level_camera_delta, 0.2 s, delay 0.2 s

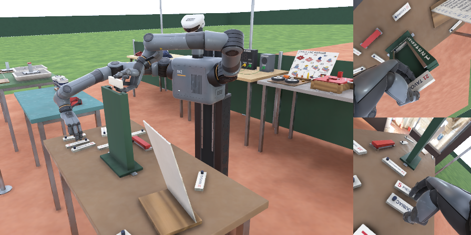R -544 561 1324, 0 100 1, 59 1 -81, 45, tips 16 16 124, 26 77 125, 6 77 125, -13 40 67. L -253 237 1123, -81 0 -58, 0 -100 -1, 27, tips 17 -25 123, 25 -68 125, 6 -69 124, -13 -42 56. Base. Camera 612, -1 34 94, 100 3 0

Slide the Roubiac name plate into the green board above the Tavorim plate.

R499529500499499500492t500505500i499495500m500495500r500500500 L494515496499500500485t501487497i499508498m500506498r500501501 B500500500
